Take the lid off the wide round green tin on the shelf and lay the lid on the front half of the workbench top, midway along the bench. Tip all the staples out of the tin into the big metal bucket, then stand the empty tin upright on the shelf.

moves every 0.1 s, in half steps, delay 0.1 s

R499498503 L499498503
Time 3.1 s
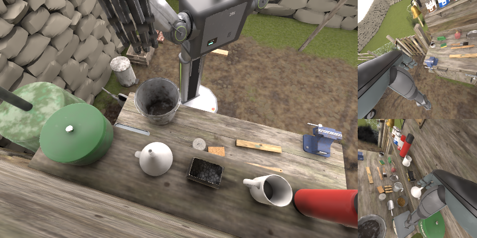C567 R474564338500600500549500413114t518487647i525624648m505625649r485625645l467623622e430558422 L683607439500600500451500587114t518513647i525376648m505376649r485375645l467377622e653560546

Rm500498500
Ri497500500m500477498r500488501l500497501
Ri495500500m500448482r500451492l502474508
Ri494500499m502436454r502430465l507437495
Rm503455450r503442437l509429462
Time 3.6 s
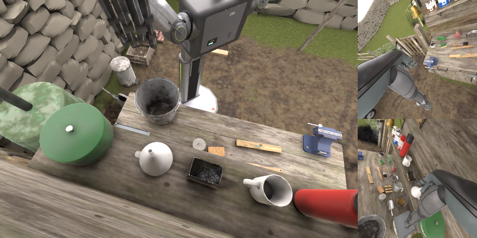C567 R474564338500600500549500413098t518487647i521623648m504583638r485589642l468605629e430558422 L683607439500600500451500587114t518513647i525376648m505376649r485375645l467377622e653559546

Ri498502499m502482465r503474445l506455446
Rm501496486l501488458
Rm500498492l500500484
Ri499500500m500500495r500500498l500501493
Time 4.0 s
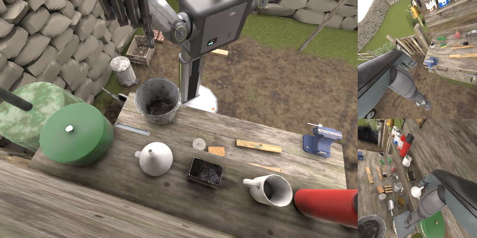C567 R474564338500600500549500413082t518487647i518621649m507552593r488548580l474545576e430558422 L683607439500600500451500587114t518513647i525376648m505376649r485375645l467377622e653559546

R491504500499504498500t500503501i500496500m500500496l501501496
R481512495500510496500t500507501i500493500
R462524482500520489500t500510501i500491500
R443536468502532484500t500511500i500490500
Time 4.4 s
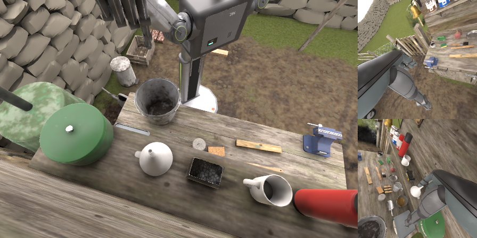C567 R473565337501600500547499412073t518492648i518614649m507552588r488548578l475546571e429559421 L683607439500600500451500587114t518513647i525376648m505376649r485375645l467377622e653559546

R431542456501544482500t500510500i500490500
R426544450504552483500t500510500i500489500
R430540450503556486500t500510500i500490500
R437536451504560489500t500511500i500489500
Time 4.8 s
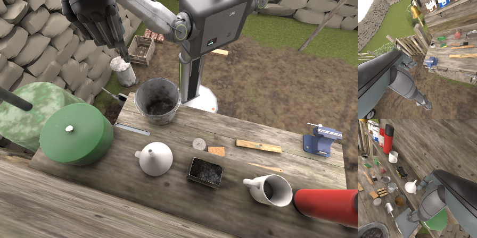C567 R461573329513599500520497402051t518507648i518599649m507552588r488548578l475546571e417571414 L682607439500600500451500587114t518513647i525376648m505376649r485375645l467377622e653559546

R443532455503560492500t500510500i500489500
R447528458502562495500t500510500i500489500
R450526461503562497500t500510500i500495500
R451524463501562497500t500510500i500495500
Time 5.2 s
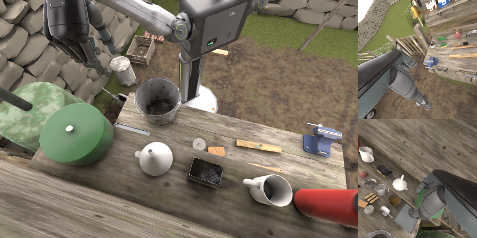C567 R453578322517599497491499400034t518518648i518587649m507552588r488548578l475546571e414575411 L683607439500600500451500587114t518513647i525376648m505376649r485375645l467377622e653559546

R452524464502562499500t500504499i500493499
R452524466502562499500t501519496i502476494m500500497r500501497l500501498 L500500504
R453526468502562499500t500501500i499500500m500500501r500500501l500501500
R454526470500562500500t500501500i500502501m500500501r500500501l500500501
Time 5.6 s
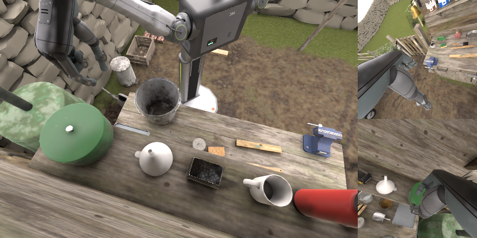C567 R445582315517598493457501410011t519533646i519572646m507552586r488548577l475547570e415576408 L683607439500600500451500587114t518513647i525376648m505376649r485375645l467377622e653559546

R454526470499562503500t499493502i499512503
R454526470499562503500
R455530472499562503500
R453532473498562501500
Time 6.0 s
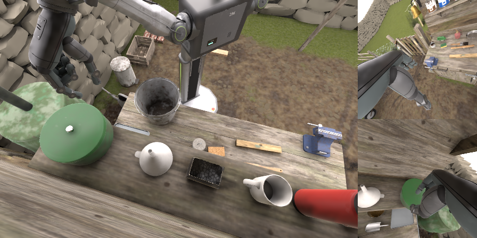C567 R437587309514598488429501430023t518527648i518583649m507552588r488548579l474547571e418573406 L683607439500600500451500587114t518513647i525376648m505376649r485375645l467377622e653560546

R450536471496562502500
R448540470496562502500
R443550468496562502500
R437560466495560502500
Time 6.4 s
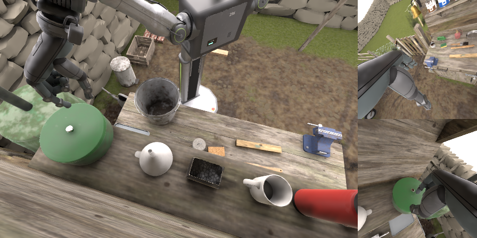C567 R429593304508598483409500459023t518527648i518584649m507552588r488548579l474547571e422571402 L683607439500600500451500587114t518513647i525376648m505376649r485375645l467377622e653560546

R431570462495552504500
R430576461497538503500
R441570465
R456556474
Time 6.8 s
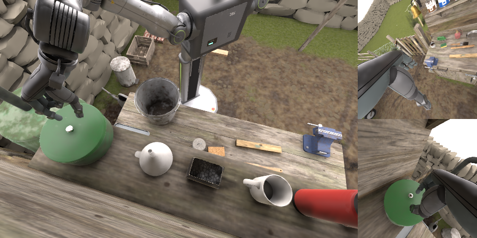C567 R417606296502598480401499486023t518527648i518584649m507552588r488548579l474547571e424575393 L683607439500600500451500587114t518513647i525376648m505376649r485375645l467377622e653560546

R472536486
hold
hold
hold
